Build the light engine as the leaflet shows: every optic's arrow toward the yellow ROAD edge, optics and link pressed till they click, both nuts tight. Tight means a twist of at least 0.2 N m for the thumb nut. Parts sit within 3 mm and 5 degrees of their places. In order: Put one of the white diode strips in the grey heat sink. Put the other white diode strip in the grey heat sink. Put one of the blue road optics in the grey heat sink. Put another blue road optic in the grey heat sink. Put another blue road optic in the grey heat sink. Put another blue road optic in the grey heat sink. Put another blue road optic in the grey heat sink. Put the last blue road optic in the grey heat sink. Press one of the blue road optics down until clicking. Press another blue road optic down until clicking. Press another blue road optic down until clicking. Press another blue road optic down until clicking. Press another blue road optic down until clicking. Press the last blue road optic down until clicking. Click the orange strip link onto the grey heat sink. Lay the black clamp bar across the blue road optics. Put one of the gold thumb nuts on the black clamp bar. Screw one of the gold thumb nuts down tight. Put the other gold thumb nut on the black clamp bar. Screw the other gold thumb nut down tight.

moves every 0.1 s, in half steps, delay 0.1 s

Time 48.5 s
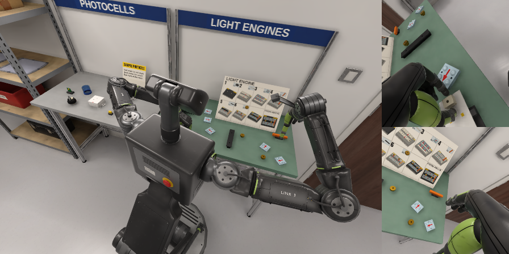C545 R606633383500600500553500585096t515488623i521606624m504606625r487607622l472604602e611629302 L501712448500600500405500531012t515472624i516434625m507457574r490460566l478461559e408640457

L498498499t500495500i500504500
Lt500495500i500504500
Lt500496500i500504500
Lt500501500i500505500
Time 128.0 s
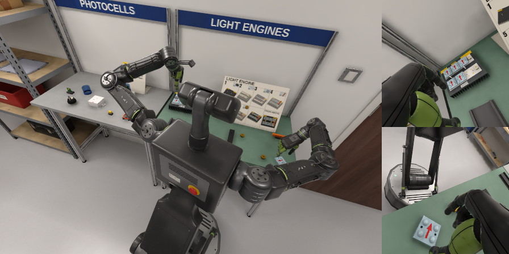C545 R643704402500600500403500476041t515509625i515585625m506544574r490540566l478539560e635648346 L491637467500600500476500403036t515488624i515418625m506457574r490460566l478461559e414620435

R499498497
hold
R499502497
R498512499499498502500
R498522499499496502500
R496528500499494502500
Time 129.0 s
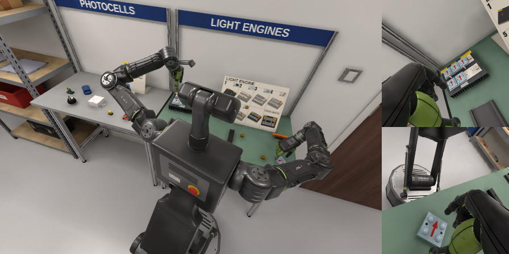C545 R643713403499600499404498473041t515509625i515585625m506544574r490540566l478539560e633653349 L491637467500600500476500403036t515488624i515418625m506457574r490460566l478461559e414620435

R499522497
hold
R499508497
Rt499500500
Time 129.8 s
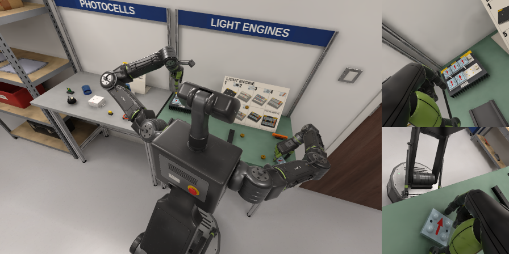C545 R643716403500600500404500473042t516508624i515586625m506544574r490540566l478539560e633654350 L490637467500600500476500403036t515488624i515418625m506457574r490460566l478461559e415620435

R501500498501500498500t499504500
Rt500504500
Rt501503500i501494500
Rt501503500i501494500
hold
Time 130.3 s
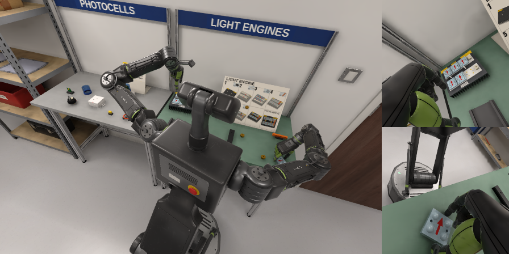C545 R643716403500600500404500473034t515514624i515581625m506544574r490540566l478539560e633654349 L491637467500600500476500403036t515488624i515418625m506457574r490460566l478461559e414620435

Rt500503500i500495500
Rt500503500i500495500
Rt500504500
Rt500499500i501500500
Rt500504500i501495500m500500499l501500499
Rt500508499i501491499m500500497r500500497l501500497
Rt500511498i501488499
Rm500500497r500500497
R502498496t501510499i501488499m500500497r500500497l501500497
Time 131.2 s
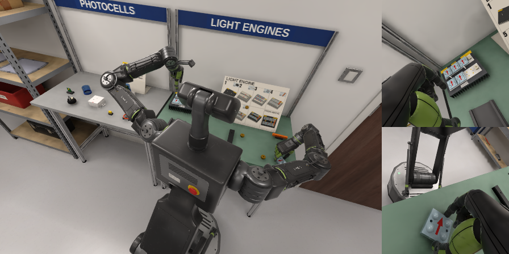C545 R643716403500600500404500473028t515518624i515579625m506544572r490540563l479539557e633654349 L491637467500600500476500403036t515488624i515418625m506457574r490460566l478461559e414620435

R502486496m500500497e503486497
R501468498t501510499m500500497r500500497
R498442499m500500497r500500497l500500498
R499424497
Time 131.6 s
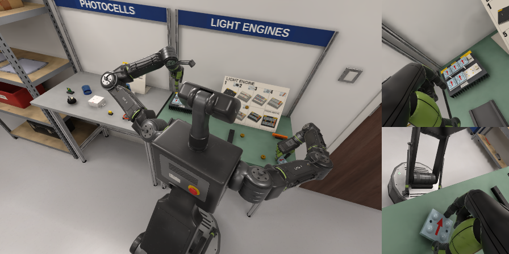C545 R643712403501600500404501473029t515517625i515577625m506544568r490540560l479539555e634650348 L491637467500600500476500403036t515488624i515418625m506457574r490460566l478461559e414620435

R499410497m500500497r500501498l500501498
R498404499
R498416499e501462503
R499436497m500501498r499501499l500501499e500470504
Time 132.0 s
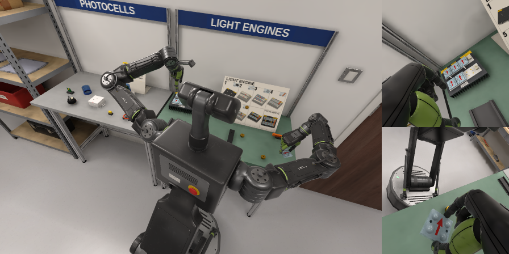C545 R643695403501600500404501473029t515517624i515577625m506544565r490540558l479540553e635645347 L491637467500600500476500403036t515488624i515418625m506457574r490460566l478461559e414620435

R499466497e498486504
R499488497e499496502
Rr500501499l500501499e499500502
hold
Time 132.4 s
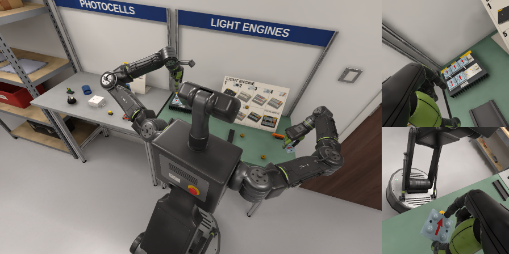C545 R643686403501600500404501473029t515517624i515577625m506545563r490541557l478541552e635640347 L491637467500600500476500403036t515488624i515418625m506457574r490460566l478461559e414619435

hold
Rr500502499 B500500505
B500501513
B501502523
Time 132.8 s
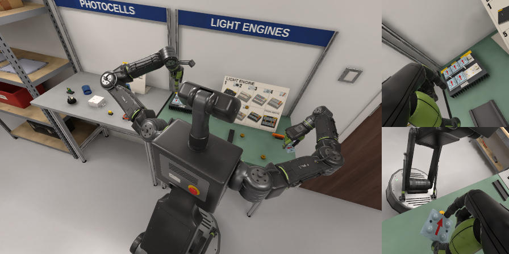C545 R642686404501600500404501472029t515517624i515577625m506545563r490543556l478542551e635640349 L489637467500600500477500403036t515488624i515418625m506457574r490460566l478461559e413620434

R498498499 B501503531
B501503540
B500504548
B500505555
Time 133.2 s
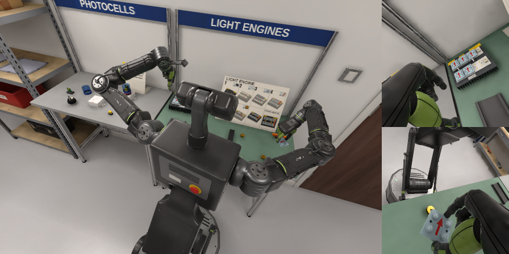C545 R634687419501600500408501462029t515517624i515577625m506545563r490543556l478542551e632641365 L476637465500600500487500401036t515488624i515418625m506457574r490460566l478461559e402619423

B501505562
B501505568
B501506572
B501506575
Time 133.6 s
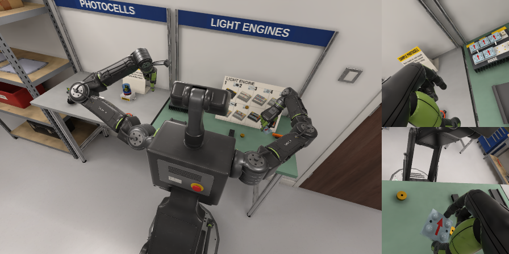C545 R615687443501600500417501445029t515517624i515577625m506545563r490543556l478542551e623641391 L451637458500600500506500400036t515488624i515418625m506457574r490460566l478461559e386620401

B501506579
B501506581
B501507581
B501507579
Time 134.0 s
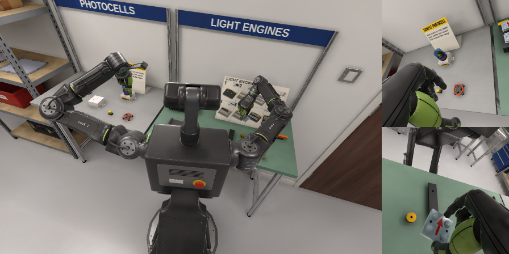C545 R586686467501600500432501426029t515517624i515577625m506545563r490543556l478542551e606641419 L422637443500600500530500405036t515488624i515418625m506457574r490460566l478461559e373620371

B501506578
B501506576
B501506572
B501505566
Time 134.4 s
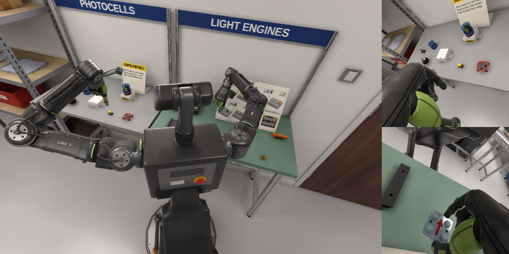C545 R552686484501600500452501412029t515517624i515577625m506545563r490543556l478542551e584641441 L399637421500600500552500414036t515488624i515418625m506457574r490460566l478461559e368620341

B501504561
B501504555
B501504547
B501503539
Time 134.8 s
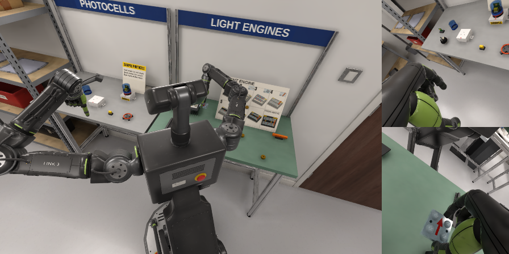C545 R527686490501600501466501406029t515517624i515577625m506545563r490543556l478542551e569640452 L386637404500600500565500424036t515488624i515418625m506457574r490460566l478461559e368620323

B500503530
B500502521
B500501512
hold
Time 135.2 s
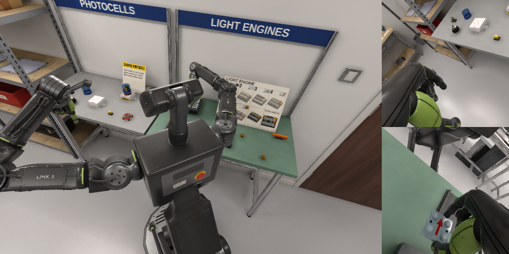C545 R511686492501600501476501403029t515517624i515577625m506545563r490543556l478542551e556640458 L380637392500600500572500431036t515488624i515418625m506457574r490460566l478461559e370620309

hold
hold
hold
hold
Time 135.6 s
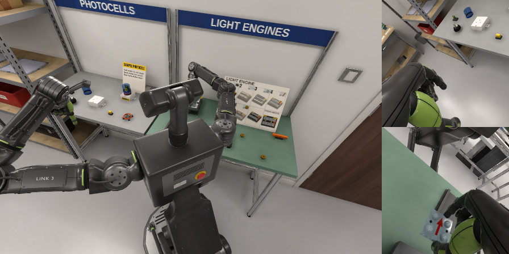C545 R511687492500600501476501403029t515517624i515577625m506545563r490543556l478542551e556641458 L380637392500600500572500431036t515488624i515418625m506457574r490460566l478461559e370620309

R501500503500524500500
R502502510500546500500
R503502512500556500500
R503502512501560503500
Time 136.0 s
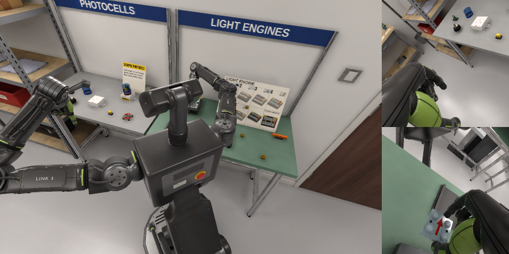C545 R511687493501600501460501408029t515517624i515577625m506545563r490543556l478542551e559641457 L380637392500600500572500431036t515488624i515418625m506457574r490460566l478461559e370620309

R503502512501560503500
R503502512500560500500e546500485
R501502513500560500500e544496484
R501502513502560501500e548498479
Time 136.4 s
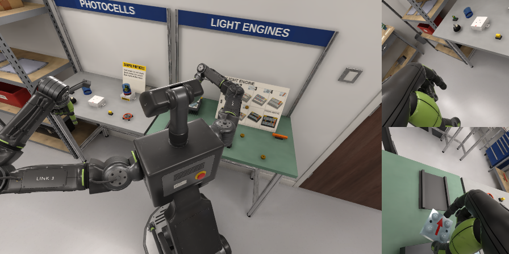C545 R512688497501600500420501440029t515517624i515577625m506545563r490543556l478542551e571642454 L380637392500600500572500431036t515488624i515418625m506457574r490460566l478461559e370620309

R502502512502560501500
R503502512501560503500
R503502512501560503500
R503502512500560500500
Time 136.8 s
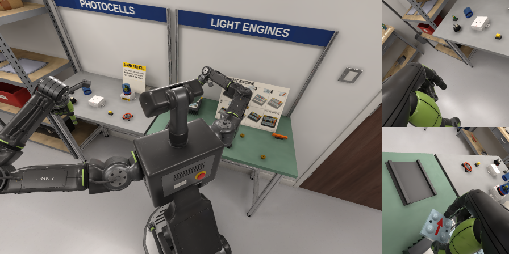C545 R512689500501600500402501481029t515517624i515577625m506545563r490543556l478542551e581643449 L380637392500600500572500431036t515488624i515418625m506457574r490460566l478461559e370620309

R502504512500560500500
R501502513502560501500
R502502512502560501500e525488487
R502502512500560500500
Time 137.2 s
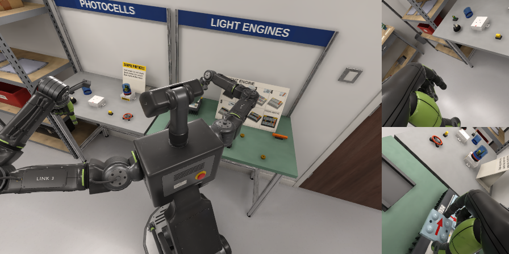C545 R512690503501600500402501521029t515517624i515577625m506545563r490543556l478542551e586642446 L380637392500600500572500431036t515488624i515418625m506457574r490460566l478461559e370620309

R502502512499560502500
R502502512499562502500
R502502512500562500500
R499502513500560500500
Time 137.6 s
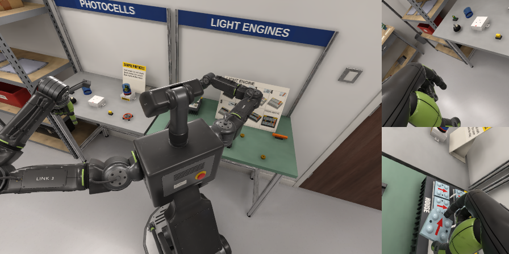C545 R512691506500600499422501562029t515517624i515577625m506545563r490543556l478542551e589640443 L380637392500600500572500431036t515488624i515418625m506457574r490460566l478461559e370619309

R500502511500560500500
R502502512500560500500
R501502513500562500500e476490516
R499504513501562498500
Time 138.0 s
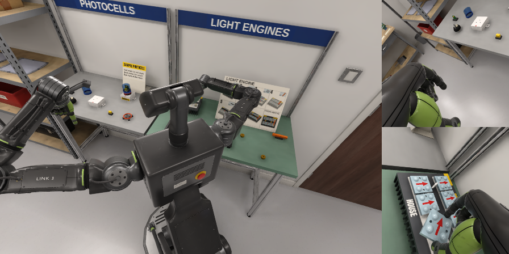C545 R512693509500600499463501593029t515517624i515577625m506545563r490543556l478542551e585639446 L380637392500600500572500431036t515488624i515418625m506457574r490460566l478461559e370619309

R501502513501560498500
R502504512500560500500
R502508510500556500500
R501512509500548500500
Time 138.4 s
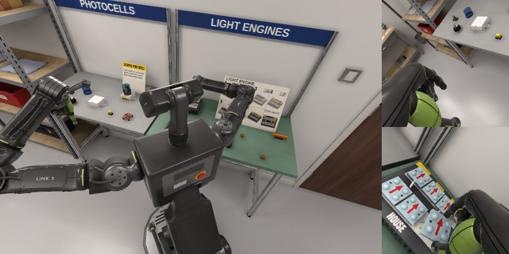C545 R512693512500600499502501600029t515517624i515577625m506545563r490543556l478542551e579639450 L380637392500600500572500431036t515488624i515418625m506457574r490460566l478461559e370619309

R500508504500530500500
hold
hold
R502502496502500501500
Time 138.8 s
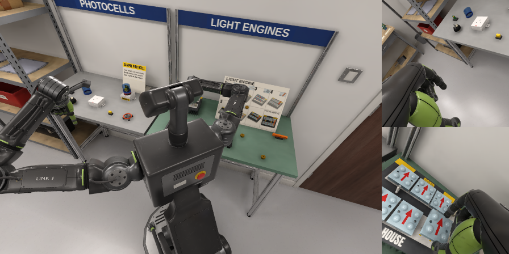C545 R512695514500600499526501597029t515517624i515577625m506545563r490543556l478542551e573640453 L380637392500600500572500431036t515488624i515418625m506457574r490460566l478461559e370620309

R502510496503500503500
R502522496
R501528498
R501524498
